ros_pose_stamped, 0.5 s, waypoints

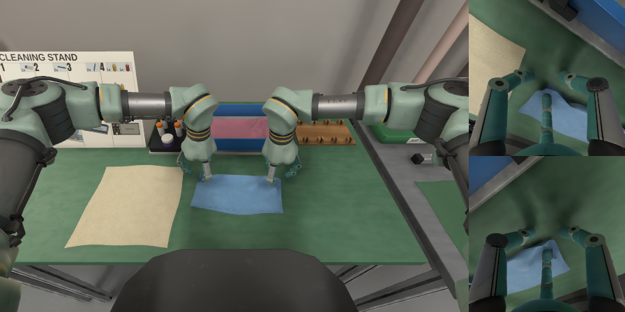R 494 -131 17, -3 -9 -100, -87 -49 7, 44, tips 0 -30 147, 26 15 146, -26 15 146. L 506 104 18, -3 9 -100, 86 -50 -8, 44, tips 0 30 146, 26 -15 146, -26 -15 146. Base. Head 0 48. Camera 106 0 537, 67 0 -75, 0 -100 0
right_pose: {position: {x: 0.4941, y: -0.1311, z: 0.0171}, orientation: {x: 0.864, y: -0.501, z: 0.009, w: 0.045}}
right_gripper: {position: 0.0437}
right_thumb: {thumb_x: 0.0000, thumb_y: -0.0297, thumb_z: 0.1466}
right_index: {index_x: 0.0258, index_y: 0.0149, index_z: 0.1463}
right_middle: {middle_x: -0.0260, middle_y: 0.0149, middle_z: 0.1463}
left_pose: {position: {x: 0.5058, y: 0.1039, z: 0.0175}, orientation: {x: -0.867, y: -0.496, z: -0.008, w: 0.049}}
left_gripper: {position: 0.0445}
left_thumb: {thumb_x: 0.0000, thumb_y: 0.0302, thumb_z: 0.1465}
left_index: {index_x: 0.0260, index_y: -0.0153, index_z: 0.1463}
left_middle: {middle_x: -0.0263, middle_y: -0.0152, middle_z: 0.1462}
base: {forward: 0.0000, left: 0.0000, turn_left: 0.000}
head: {pan: -0.001, tilt: 0.838}

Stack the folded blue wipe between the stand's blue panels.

right_pose: {position: {x: 0.4880, y: -0.1278, z: 0.0166}, orientation: {x: 0.864, y: -0.501, z: 0.009, w: 0.045}}
right_gripper: {position: 0.0272}
right_thumb: {thumb_x: 0.0000, thumb_y: -0.0200, thumb_z: 0.1467}
right_index: {index_x: 0.0184, index_y: 0.0111, index_z: 0.1463}
right_middle: {middle_x: -0.0188, middle_y: 0.0112, middle_z: 0.1463}
left_pose: {position: {x: 0.5000, y: 0.1001, z: 0.0165}, orientation: {x: -0.867, y: -0.496, z: -0.008, w: 0.048}}
left_gripper: {position: 0.0288}
left_thumb: {thumb_x: 0.0000, thumb_y: 0.0205, thumb_z: 0.1465}
left_index: {index_x: 0.0196, index_y: -0.0121, index_z: 0.1463}
left_middle: {middle_x: -0.0200, middle_y: -0.0119, middle_z: 0.1463}
base: {forward: -0.0001, left: -0.0001, turn_left: 0.000}
head: {pan: 0.000, tilt: 0.838}
